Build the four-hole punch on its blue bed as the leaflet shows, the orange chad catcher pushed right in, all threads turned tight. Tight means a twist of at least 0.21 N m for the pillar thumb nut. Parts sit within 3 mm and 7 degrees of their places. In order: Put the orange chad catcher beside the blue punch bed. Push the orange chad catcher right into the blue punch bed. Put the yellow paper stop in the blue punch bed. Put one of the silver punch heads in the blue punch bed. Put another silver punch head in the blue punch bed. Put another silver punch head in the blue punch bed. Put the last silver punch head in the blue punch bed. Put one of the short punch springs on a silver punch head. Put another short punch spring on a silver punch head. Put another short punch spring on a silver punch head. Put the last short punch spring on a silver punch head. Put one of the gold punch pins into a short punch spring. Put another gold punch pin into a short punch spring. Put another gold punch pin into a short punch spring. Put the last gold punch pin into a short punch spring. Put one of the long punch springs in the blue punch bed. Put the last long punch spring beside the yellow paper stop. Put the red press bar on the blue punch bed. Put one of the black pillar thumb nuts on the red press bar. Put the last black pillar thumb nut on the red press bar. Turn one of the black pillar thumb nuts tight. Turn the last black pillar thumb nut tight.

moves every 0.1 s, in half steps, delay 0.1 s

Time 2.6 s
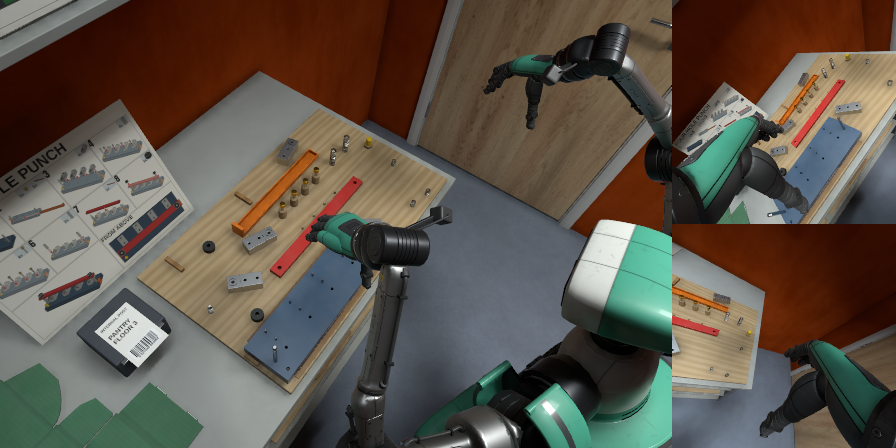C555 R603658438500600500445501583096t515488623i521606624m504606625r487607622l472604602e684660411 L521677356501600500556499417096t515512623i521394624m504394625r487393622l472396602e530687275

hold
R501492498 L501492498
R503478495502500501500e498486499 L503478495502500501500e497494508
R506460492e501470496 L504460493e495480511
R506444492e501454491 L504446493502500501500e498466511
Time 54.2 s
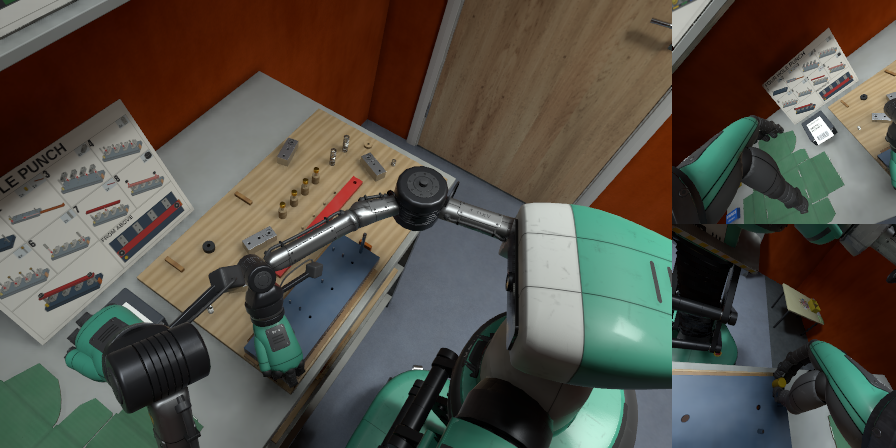C555 R497726324500600497544497410011t515532624i524559626m506559625r490542557l478541552e554673387 L454645300501600500583499445096t515512623i521394624m504394625r487393622l472396602e492662236

Rt500498500i500502500m500503500
Rt500494500i500507500m500507500r500499501l500499501
Rt500489500i500513500m500512500r500500502l500499504
Rt500489500i500513500m500512500r500499506
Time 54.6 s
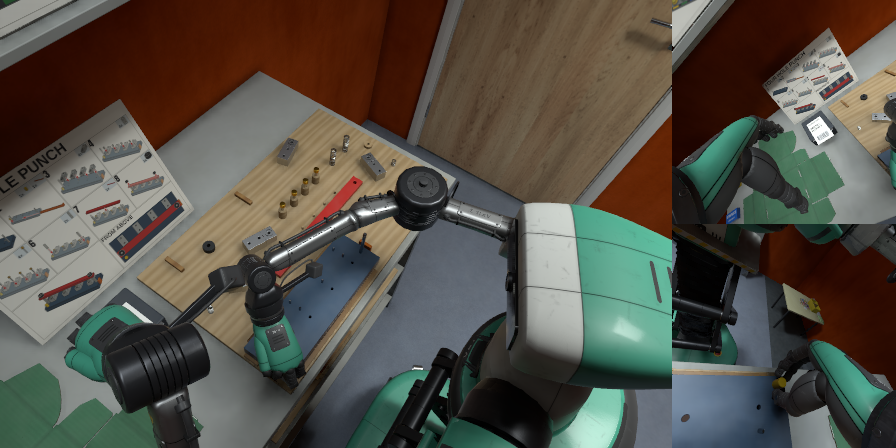C555 R497726324500600497544497410021t515528624i524564626m507564625r490542558l478541553e554673387 L453645300501600500583499445096t515512623i521394624m504394625r487393622l472396602e492662236

hold
Rr500499504l501500502
Rr500499503
R500496500r500500502l500500502
R500484500r500500502
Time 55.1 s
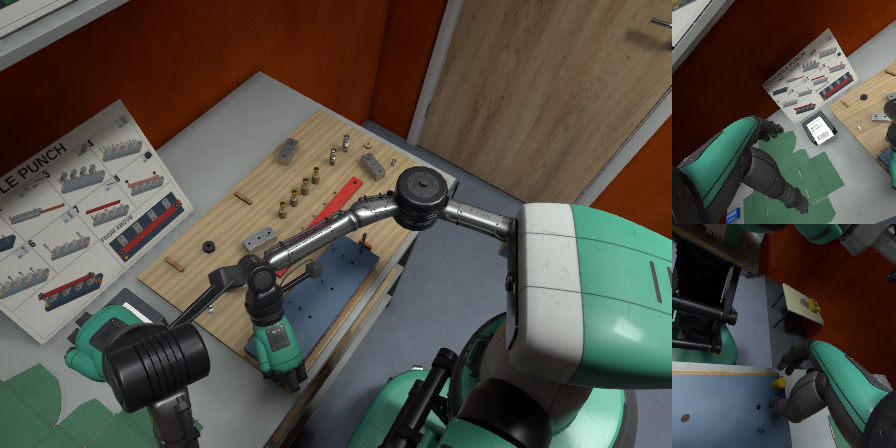C555 R497726324500600497544497410041t515519624i524574626m507575625r490540565l478540557e554673387 L453645300501600500583499445096t515512623i521394624m504394625r487393622l472396602e492662236

R502468501i499500500l500500501
R505446511500504500500
R509434526500508500500e516464530
R520444559500520500500l501499501e538466566
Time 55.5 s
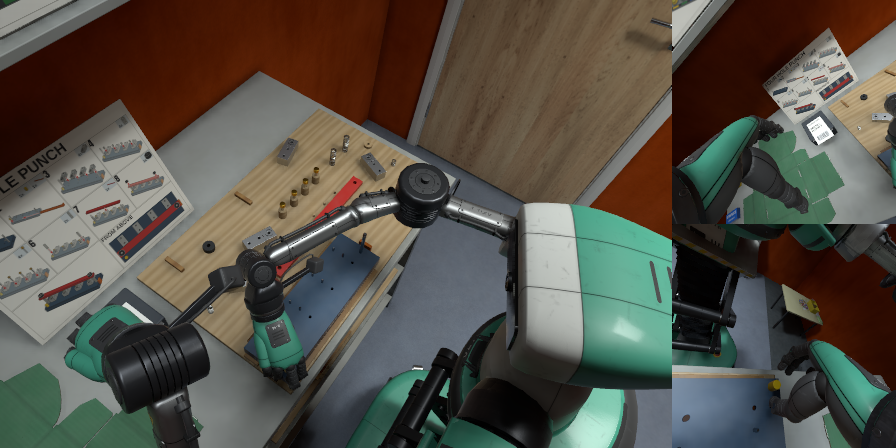C555 R497721325500600497543497410041t515519624i524575626m507575625r490540566l478540558e555671388 L453645300501600500583499445096t515512623i521394624m504394625r487393622l472396602e492662236

R534470593500530500500e559478595
R542492617501536498500e581494610
R542502624501538498500e591498602
R542506624501538498500e598502590
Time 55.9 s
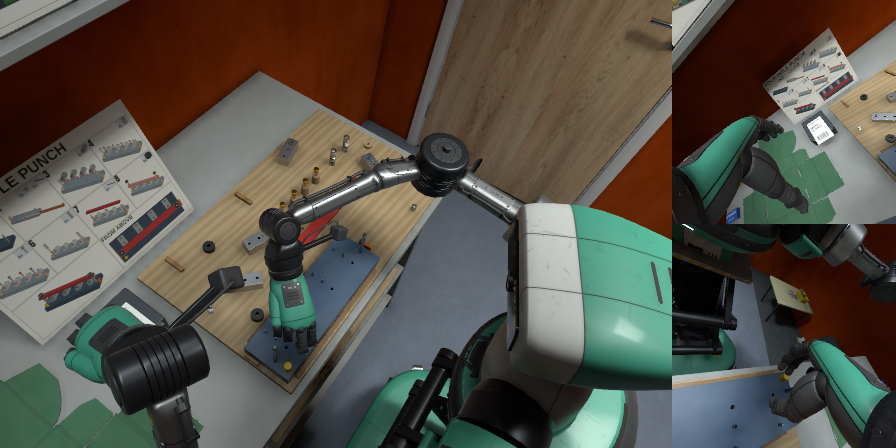C555 R503713341499600498526498403041t515519624i523575626m507575625r490540566l479539559e566666405 L453645300501600500583499444096t515512623i521394624m504394625r487393622l472396602e492662236

R543506623500538500500e604500579
R544506621500538500500e602502566
R545506624501538498500e600506555
R545506624501538498500e602502545
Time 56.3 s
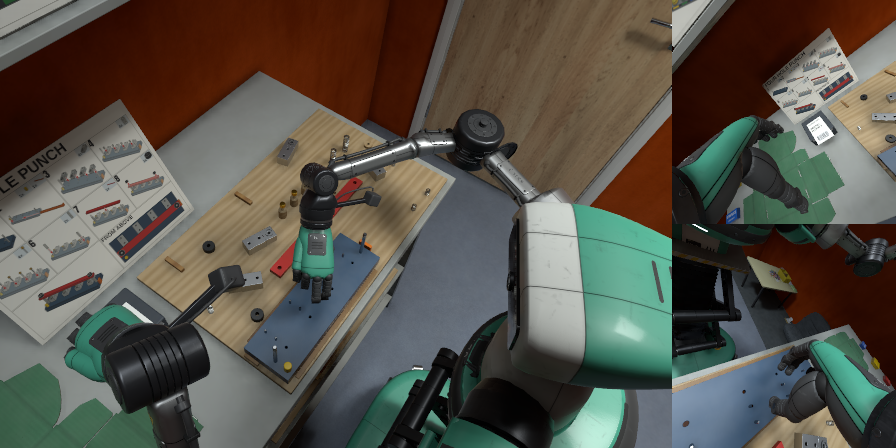C555 R512715366498600498499498400041t515519624i523575626m507575625r490540566l479539559e586666421 L454645300501600500583499445096t515512623i521394624m504394625r487393622l472396602e492662236

R543506623501538498500e598502534
R543506623501538498500e594500525
R543506623501538498500
R543506623501538498500
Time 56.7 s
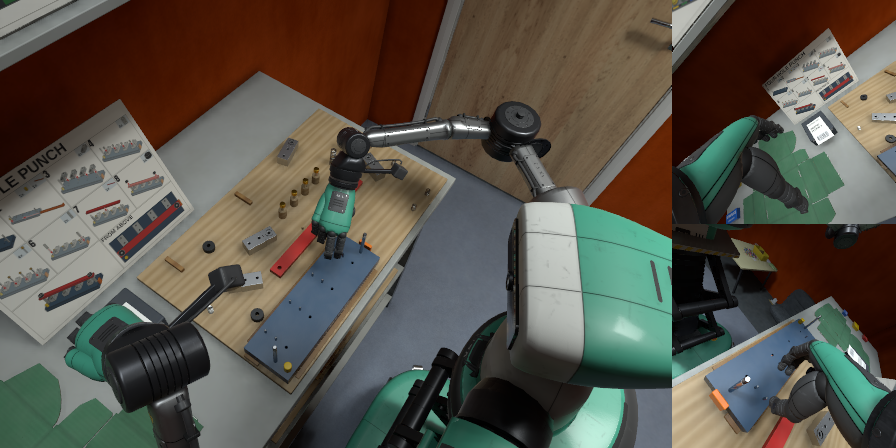C555 R522716394499600499469498405041t515519624i523575626m507575625r490540566l479539559e611667429 L454645300501600500583499444096t515512623i521394624m504394625r487393622l472396602e492662236

R543508623501538498500
R542506624501538498500
R542506624501540498500e560502500
R543506623501540498500e555498496
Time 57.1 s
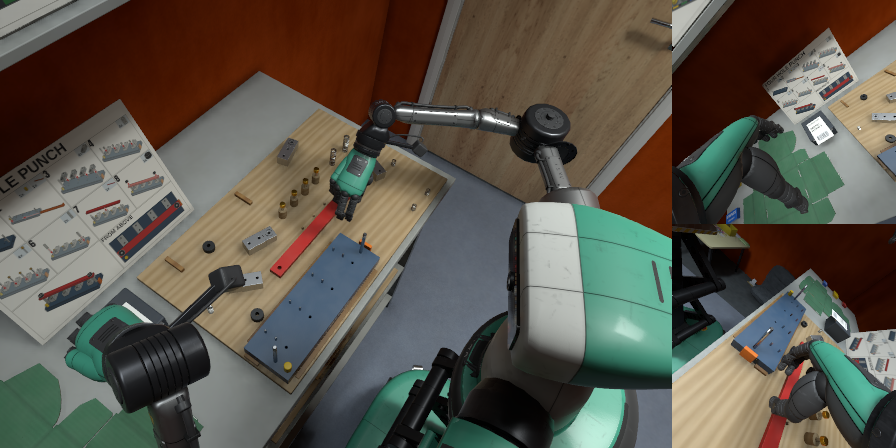C555 R530717415499600499448499415041t515519624i523575626m507575625r490540566l479539559e623669430 L454645300501600500583499445096t515512623i521394624m504394625r487393622l472396602e492662236

R543506623500538500500e547500495
R543504623500538500500e534500496
R542510620501538498500
R535518605501532498500
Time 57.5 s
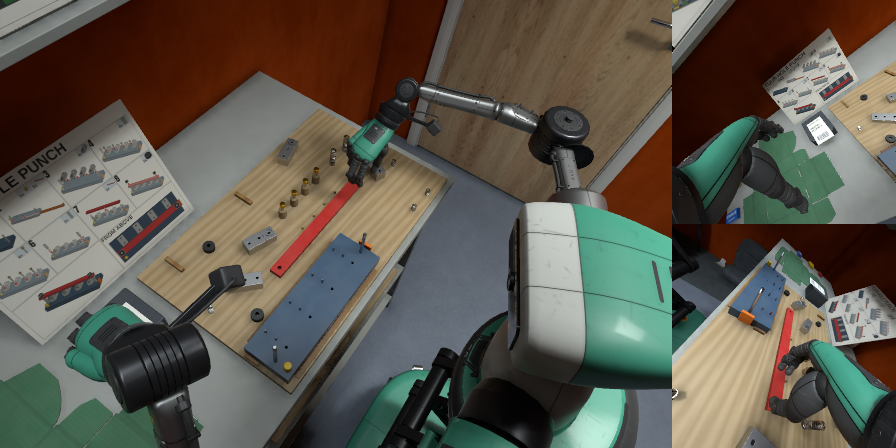C555 R539719440499600499426499432041t515519624i523575626m507575625r490540566l479539559e632669429 L454645300501600500583499445096t515512623i521394624m504394625r487393622l472396602e492662236

R530530585501526498500
R517534550503516499500
R508530520
R501518503
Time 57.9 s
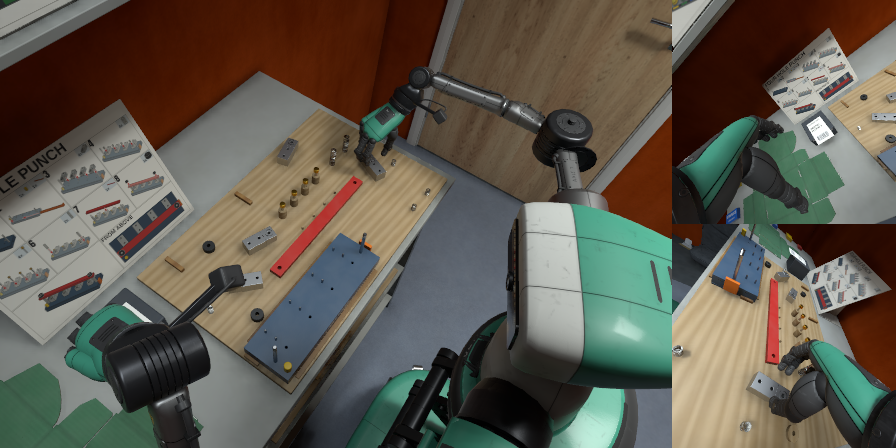C555 R545725458500600500415500448041t515519624i523574626m507575625r490540566l479539559e634671429 L454645300501600500583499445096t515512623i521394624m504394625r487393622l472396602e492662236

R500508500500500500500
R498500499
hold
hold
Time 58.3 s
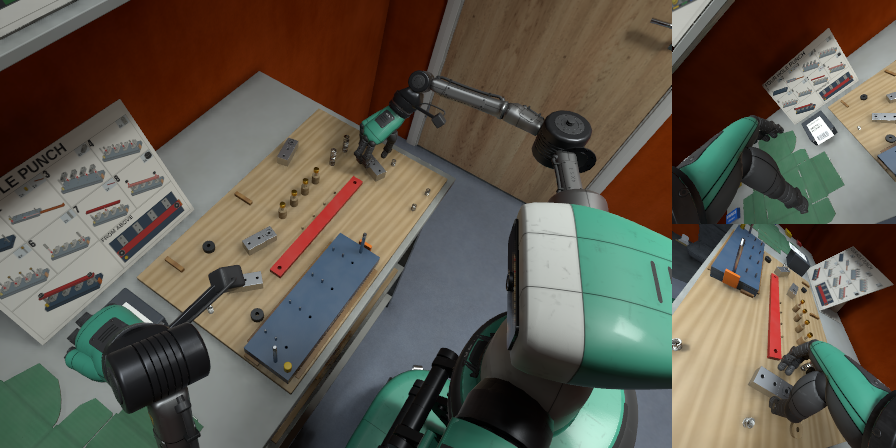C555 R546726458500600500415500448041t515519624i523574626m507575625r490540566l479539559e634671429 L454645300501600500583499445096t515512623i521394624m504394625r487393622l472396602e492662236

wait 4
R499510497500498500500
R499520497
R499528497
R500526500
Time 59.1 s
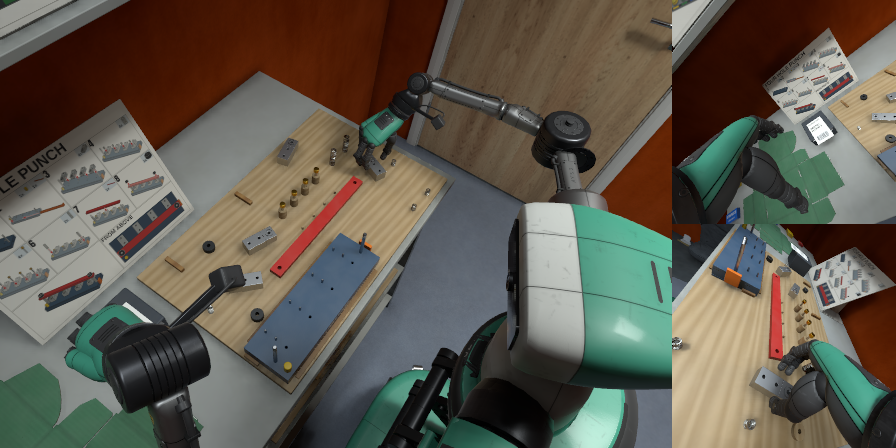C555 R545729458500600500415500447041t515519624i523574626m507575625r490540566l479539559e633672429 L454645300501600500583499445096t515512623i521394624m504394625r487393622l472396602e492662236

R501518498
R500506500499500502500
hold
R500498500
